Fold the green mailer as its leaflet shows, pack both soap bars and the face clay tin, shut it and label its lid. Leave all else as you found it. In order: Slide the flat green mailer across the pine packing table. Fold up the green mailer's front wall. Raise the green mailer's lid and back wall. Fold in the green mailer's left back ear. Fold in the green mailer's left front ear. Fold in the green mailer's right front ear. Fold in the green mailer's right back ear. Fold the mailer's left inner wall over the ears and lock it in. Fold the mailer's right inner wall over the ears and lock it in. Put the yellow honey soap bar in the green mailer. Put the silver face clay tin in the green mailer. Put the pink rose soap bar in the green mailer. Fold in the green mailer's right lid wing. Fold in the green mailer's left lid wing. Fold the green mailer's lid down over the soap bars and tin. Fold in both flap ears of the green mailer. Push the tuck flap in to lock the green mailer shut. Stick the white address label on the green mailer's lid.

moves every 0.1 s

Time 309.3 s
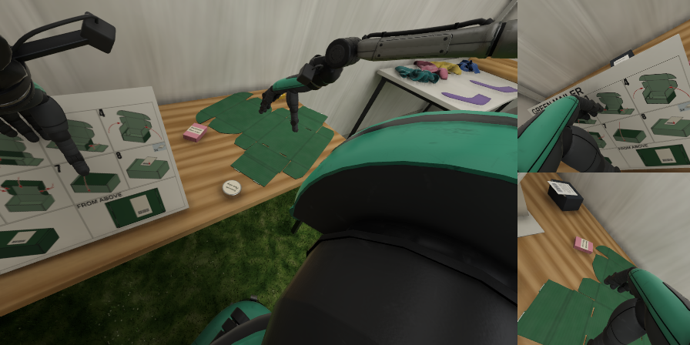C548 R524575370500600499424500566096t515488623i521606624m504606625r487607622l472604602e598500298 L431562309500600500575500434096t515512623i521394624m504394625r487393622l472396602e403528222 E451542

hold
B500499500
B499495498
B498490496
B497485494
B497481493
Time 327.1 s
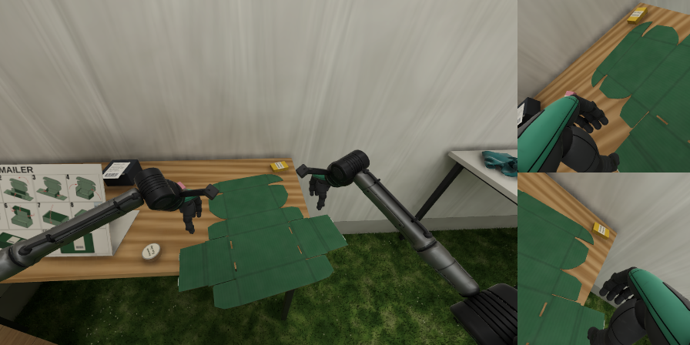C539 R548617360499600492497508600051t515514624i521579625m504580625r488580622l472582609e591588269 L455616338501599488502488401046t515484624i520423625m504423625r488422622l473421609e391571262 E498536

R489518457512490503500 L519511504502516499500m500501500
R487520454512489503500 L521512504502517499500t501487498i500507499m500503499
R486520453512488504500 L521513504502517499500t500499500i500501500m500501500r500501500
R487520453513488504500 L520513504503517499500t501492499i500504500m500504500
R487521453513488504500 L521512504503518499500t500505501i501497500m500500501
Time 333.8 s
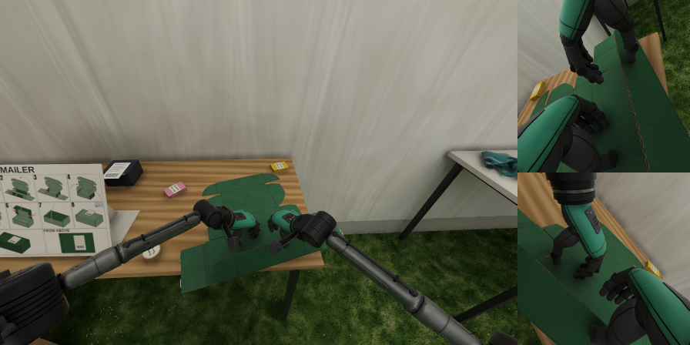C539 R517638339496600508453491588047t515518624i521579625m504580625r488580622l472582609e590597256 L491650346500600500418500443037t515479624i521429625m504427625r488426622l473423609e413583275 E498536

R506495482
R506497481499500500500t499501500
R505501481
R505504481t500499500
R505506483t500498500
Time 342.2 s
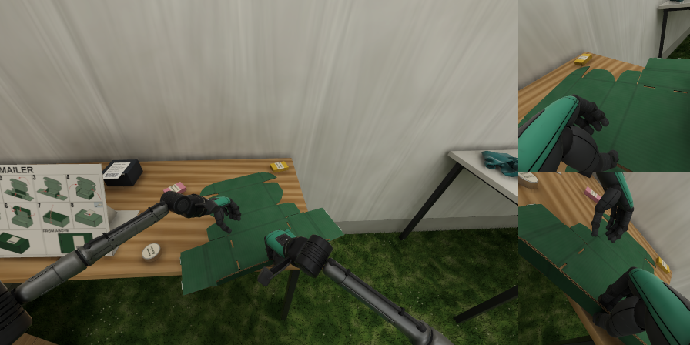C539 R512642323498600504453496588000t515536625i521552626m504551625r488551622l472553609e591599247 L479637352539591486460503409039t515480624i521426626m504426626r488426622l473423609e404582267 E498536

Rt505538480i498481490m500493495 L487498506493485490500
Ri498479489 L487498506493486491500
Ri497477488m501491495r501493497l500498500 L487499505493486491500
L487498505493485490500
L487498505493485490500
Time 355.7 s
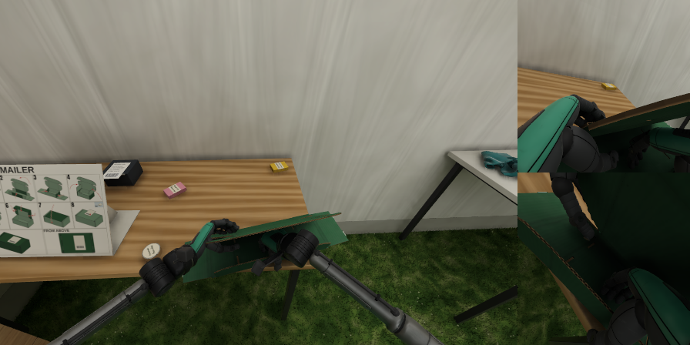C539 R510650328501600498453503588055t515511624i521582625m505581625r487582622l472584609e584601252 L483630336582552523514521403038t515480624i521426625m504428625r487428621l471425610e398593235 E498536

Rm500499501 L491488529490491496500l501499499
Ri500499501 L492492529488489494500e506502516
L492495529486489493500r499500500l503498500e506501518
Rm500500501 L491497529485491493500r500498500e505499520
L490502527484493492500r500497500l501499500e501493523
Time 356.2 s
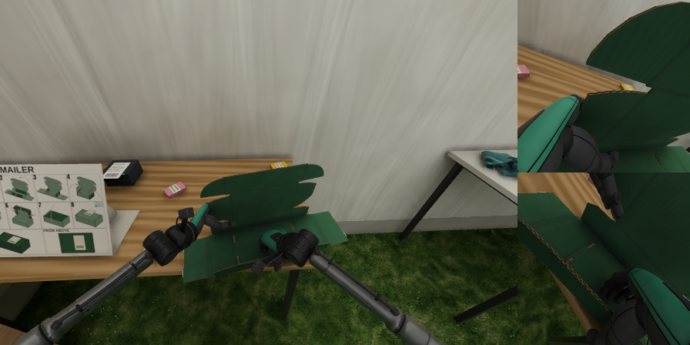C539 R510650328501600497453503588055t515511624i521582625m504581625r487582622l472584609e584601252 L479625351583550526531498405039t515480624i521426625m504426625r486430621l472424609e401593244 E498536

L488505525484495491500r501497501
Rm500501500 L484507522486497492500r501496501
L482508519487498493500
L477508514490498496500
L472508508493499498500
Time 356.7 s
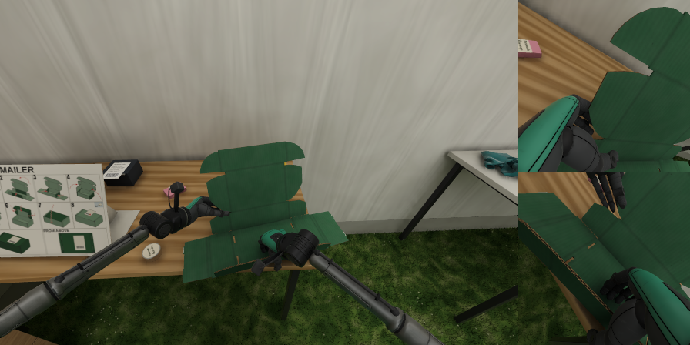C539 R510650328501600497453503588055t515511624i521582625m504581625r487582622l472584609e584601252 L471629361588544519534471411039t515480624i521426625m504426625r487426622l473423609e397584256 E498536

Rm500502500 L467507500497501502500
L465506495501502506500
Rm499502501 L466504492503503508500
L471503491503503507500
L483501494502502505500
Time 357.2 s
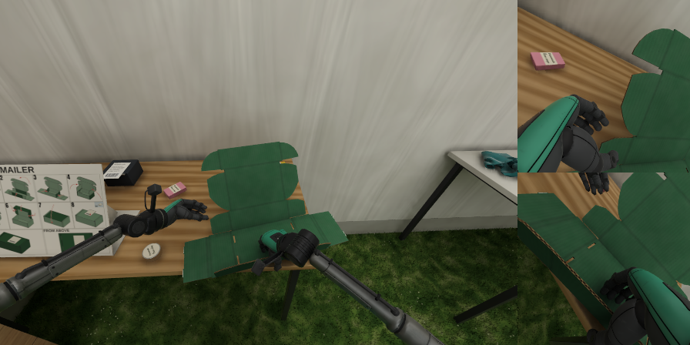C539 R510650328501600497453503588056t515511624i520582625m504582625r487582622l472584609e584601252 L454631358584551517534475409039t515480624i521426625m504426625r487426622l473423609e389577253 E498536

Ri501498500 L494501498501501502500
Ri502498500
hold
hold
hold
L500501502
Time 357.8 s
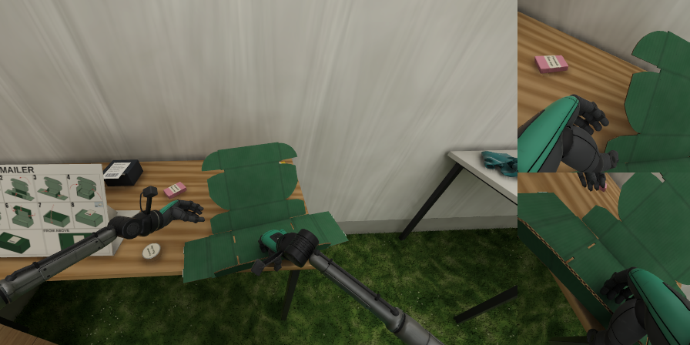C539 R510650328501600497453503588055t515511624i521582625m504582625r487582622l472584609e584601252 L452632357583553517533476409039t515480624i521426625m504426625r487426622l473423609e388576252 E498536

Ri502498501
L501501502
hold
Rm500502501
hold
L498502505501501502500t500505500i500495500m500495500r501494500l500495500
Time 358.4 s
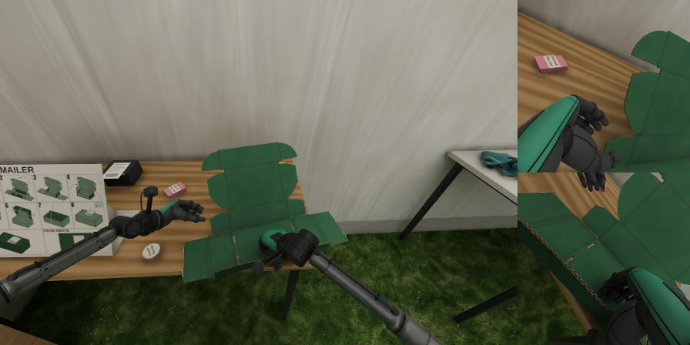C539 R510650328501600497453503588055t515511624i521582625m504582625r487582622l472584609e584601252 L452632358583553517533476409040t515480624i521426625m504426625r487426622l473423609e388576253 E498536

L496506512504503507500t500511500i500489500m500489500r501489500l500490500
Rm499502501 L494509519507505511500t500516500i500485500m500485500r500485500l500486499
L493511523509507513500t500514500i500487500m500487500r500487500l500488498
L493513526509506513500
Ri501498500 L495517526507505512500
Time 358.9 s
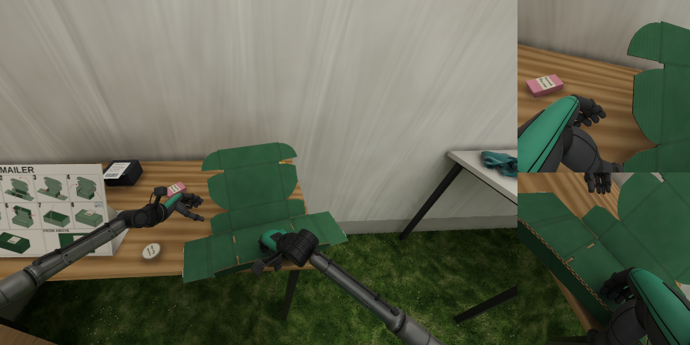C539 R510650328501600497453503588055t515511624i521582625m504582625r487582622l472584609e584601252 L449637368573566517527495404075t515498625i521408626m504408626r488408622l473406607e394578259 E498536

L501520523505503508500t500501500
L511520520503502504500
L519515513
L523508502
L520503488500499500500
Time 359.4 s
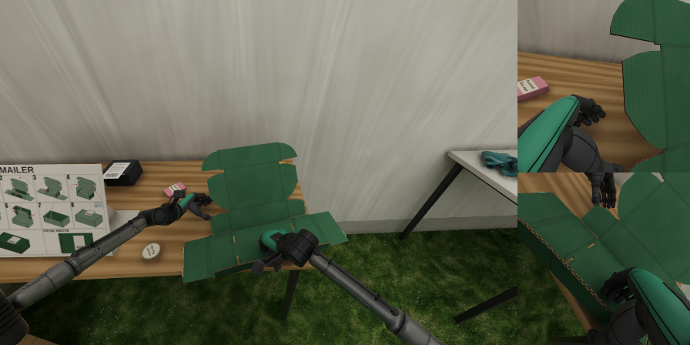C539 R510650328501600497453503588055t515511624i521582625m504582625r487582622l472584609e584601252 L456644373570569518524500403076t515499625i521408626m504408625r488407622l473406607e403583266 E498536

L515500476
Ri500498501m500503501 L512499469500500498500
L512497469501500496500
L516495474501500493500
Ri501497501m500503501 L521493482502500490500
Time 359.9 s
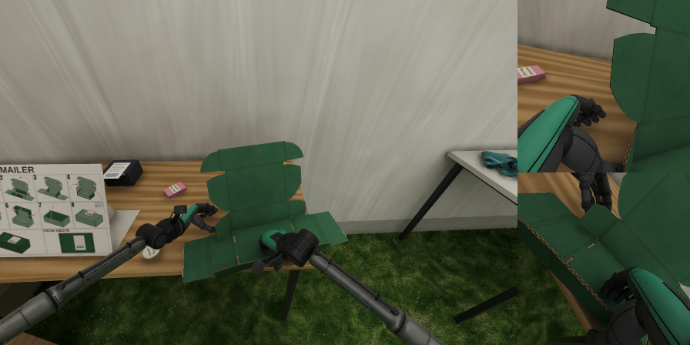C539 R510650328501600497453503588056t515511624i521582626m504582625r487582622l472584609e584601252 L464642359575564519525500403074t514497625i521408626m504408625r488407622l473406607e399586255 E498536

L526492492503501489500t501497500i500504500m500505500r500504500l500504502
L528492501503501489500
L525494506502500491500i500504500r500504500
Ri501497500 L521497506501500495500t501497500m500501500
L517499505500500497500t501485499i500507500m500504499r500506500l500505500
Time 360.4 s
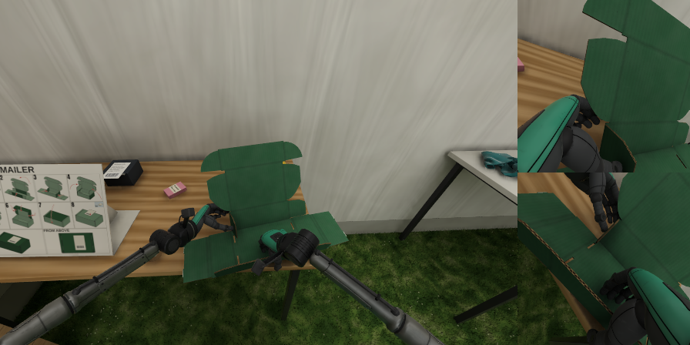C539 R510650328501600497453503588055t515511624i521582626m504582625r487582622l472584609e584601252 L476639359583551521525500403066t514494625i520413625m504413625r488412622l473410609e403590255 E498536

L514500504500500498500t502470496i500516499m500508499
L510501502t504460490i500522497m500513498r500506500l500506500
L507501500t504467489i500520496m500514498r500508500l500507500
L504502500t502478492i500518496m500515498r500511500l500510500
L503502500t500489497i500517496m500513498r500514500l500513500
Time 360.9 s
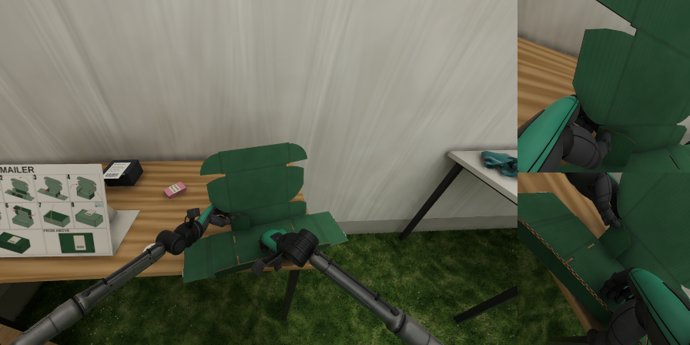C539 R510650328501600497453503588056t515511624i521582625m504582625r487582622l472584609e584601252 L480639359584549522525500403004t517454617i520436623m504433623r488426622l473424609e406592254 E498536

L503503499t500492498i500517495m500510498r500512500l500511500
L504503498t500490496i500516495m500508499r500510500l500510500
Rm500502501 L505504498t500488495i500516495m500506500r500507500l500507500
L506505498i499517495m500505500l500505500
L507505497t499490496i499516495r500503499l500503500
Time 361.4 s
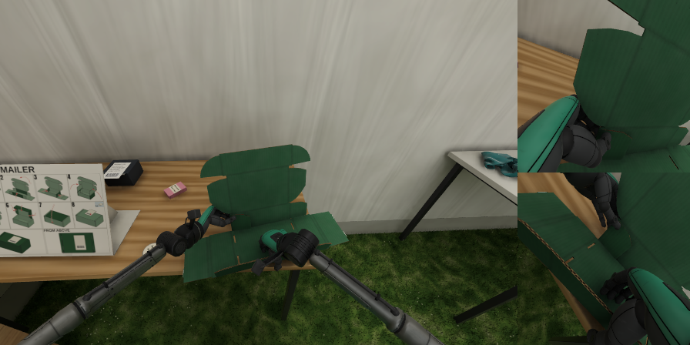C539 R510650329501600498453503588055t515511624i521582625m504582625r487582622l472584609e584601252 L480638359584549523526500403000t517454618i521439624m504441623r488439622l473437609e407594253 E498536

L508506497t499493498i499513496r500503499l500503500
L508507497t498498501i500509498m501503500r500503500
L508508497t497503502i500507499m500502500
L508509496t497507503i500504499m500501500
Ri501499500 L507508497t498507502i500502499m500499500
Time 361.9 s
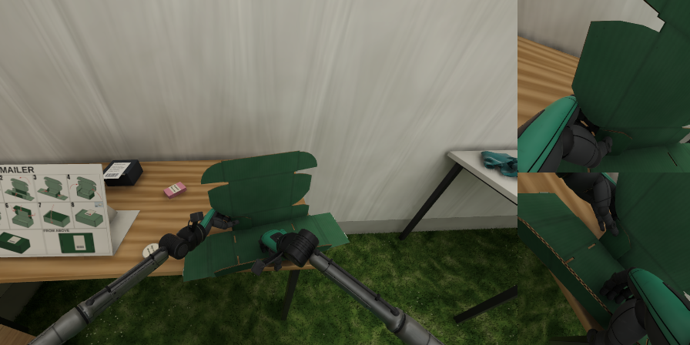C539 R510650328501600497453503588054t515511624i521581625m504581625r487582622l472584609e584601252 L482640357584549522525500403004t515461622i521442624m504442623r488442622l473440609e408595252 E498536

L505505498t500503501i500501500m500501500r500502500l500503500
L503503498t501502501i500499501m500500501r500501499
Rm500504501 L503503498t501502501m500500501
Lt501502501
Ri500500501 Lt501502501r500501500
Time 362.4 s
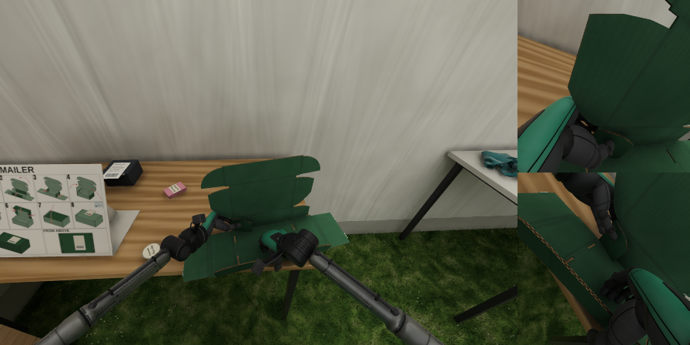C539 R510650328501600497453503588055t515511624i521581625m504581625r487582622l472584609e584601252 L483640356584550522525500403010t515465624i521441625m504440624r488441622l473443609e409596251 E498536

Lr500500501
Rm500505501 Lr500501500
Lt500499499r500501499
L499502499t500499499i500499500m500499500r500500499l500499500
Ri501500501 L498502499t500501500i500498500m500498500r500499499l500498500
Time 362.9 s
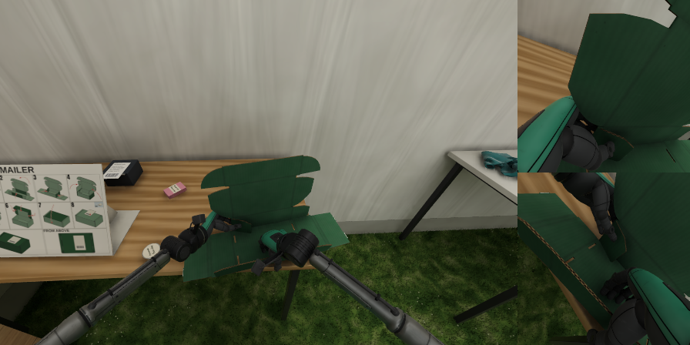C539 R510650328501600497453503588055t515511624i521581625m504582625r487582622l472584609e584601252 L483640356584550522525500403013t515467624i521439625m504439625r487439622l473442609e409596251 E498536

L497502499t500502500i500497500m500498500r500498500l500497500
Ri501501501 L496502500t500502500i500497500m500497500r500498500l500496500
L496502500t500509500i500491500m500491500r501494499l499489500
Rm500503501 L496501500t500517500i500483500m500487500r501488499l498483500
L497501500t500524499i499477499m500482500r501483499l499482500
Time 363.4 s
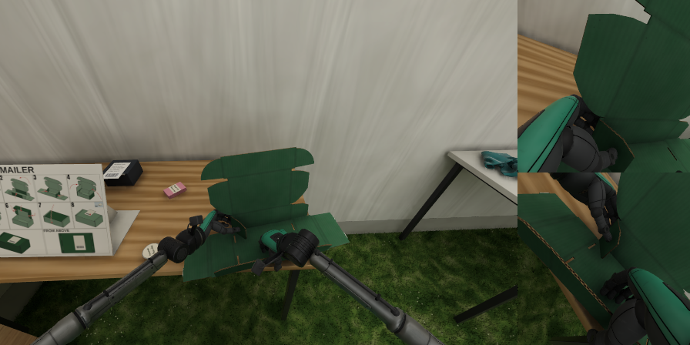C539 R510650328501600497453503588056t515511624i521581626m504583625r487582622l472584609e584601252 L481641355584550521525500403040t515480624i521424625m504426625r488428621l472426609e407596250 E498536

L497501500t500515500i499485499m500488500r500486500l501487500
Rm500502501 L497501500t500505500i500493500r499491500
L497501500i500501501l501495500
L496500500i500504501r500499500
L493500500t500495500i500505500m500501500
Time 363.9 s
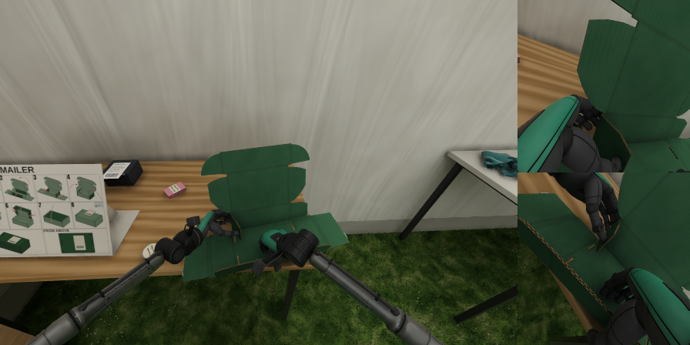C539 R510650328501600497453503588055t515511624i521581626m504583625r487582622l472584609e584601252 L480641354584550521525500403059t515490624i521415625m504417625r487416621l473414609e406595250 E498536

Ri502502500 L488499499t501491500i500506500m500502500
Rm500502501 L484498497t501493500i500503500
L479495494499500503500t500497500i500503500m500503500r500508500l500508500
Rm499501501 L474492491498500507500t499506500i500499500m500499500r500500501l500501500e482489487
L472491490498500510500m500498500r500498500
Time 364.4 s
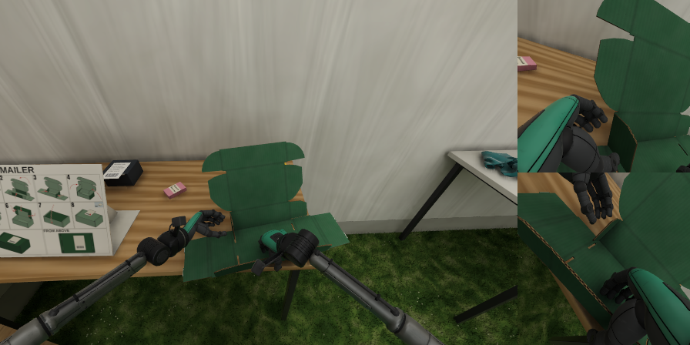C539 R510650328501600497453503588056t515511624i521581625m504583625r487582622l472584609e584601252 L469638351580556521525500403052t515486624i521418625m504419625r488419622l473417610e398590247 E498536

Ri501503500 L474490490497500511500
L481493492497500509500
L491497497
Ri501503501
Rm499500502
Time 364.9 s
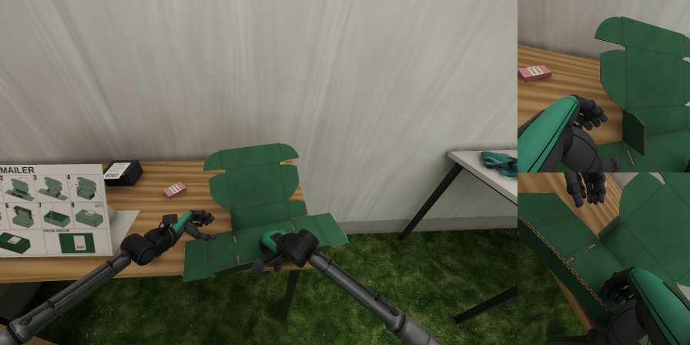C539 R510650328501600497453503588056t515511624i521581625m504583625r487582622l472584609e584601252 L462636348574564519525500403056t515489624i521417625m504418625r488416621l473415610e394587242 E498536

hold
L503498493500501502500t500497500i500501500r500503500l500502500
L508494477501501504500t501491500i500504500m500502500
L513490462501501507500t500497500i500501500m500501500
Ri502504501 L516487453501500508500t501491500i500505500m500503500
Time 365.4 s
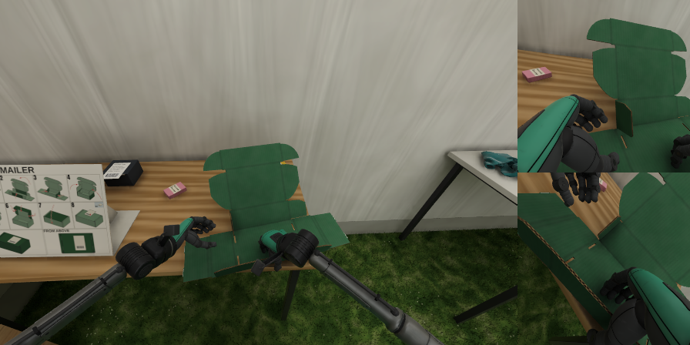C539 R510650328501600497453503588055t515511624i521581625m504582625r487582622l472584609e584601252 L466633336569569520524503403049t515483624i521420625m504419625r488419621l473417610e394589234 E498536

L517486450502500509500t500503500i500501500m500502500
R502513496i502504501 L517488449502501509500m500501500
Rm499500501 L516493448503501508500e505498456
Ri502504500 L515500447504501506500
Ri502505500 L513509450505500505500
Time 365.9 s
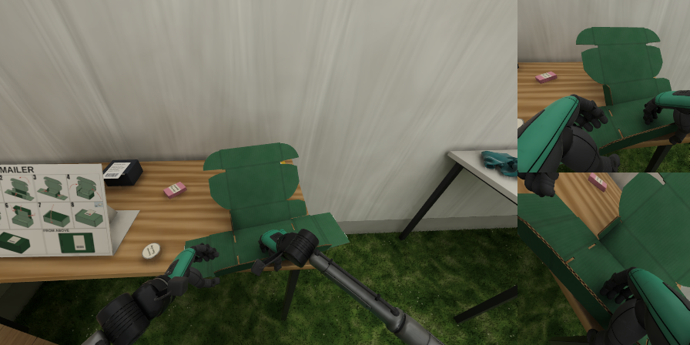C539 R510650328501600497453503588055t515511624i521581625m504583625r487582622l472584609e584601252 L473629309559577524523513404050t515486624i521421625m504420625r488419621l473417610e397589209 E498536

Rm499499501 L511516456505500504500
L508526470505500502500
L503537487504501501500
L499537504502501501500
L496525517
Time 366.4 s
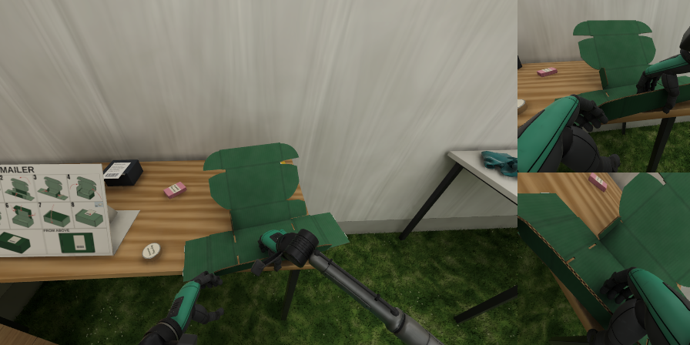C539 R510650328501600498453503588057t515511624i521583625m503583625r487582622l472584609e584601252 L475643299556577530522521405050t515486624i521421625m504420625r488419621l473417610e409590193 E498536

Ri501502501 L495513525
Rm500499501 L494506528499500499500
Rm500499501 L496501529498500497500
Ri501502500 L498499529497500495500e484503534
L503497529495501492500i500499500e483501539
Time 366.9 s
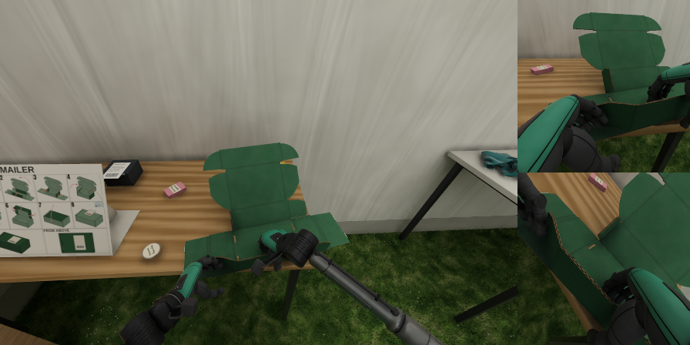C539 R510650328501600498453503588056t515511624i521583626m503582626r487582622l472584609e584601252 L473646313559575528523518404050t515486624i521422625m504420625r488419621l473417610e405595207 E498536

Rm501498500 L508494530493501489500
Ri501501500 L515491528492501487500i501497500
Ri500501500 L522490523492501487500
L525492516495501490500
L526495508498500493500
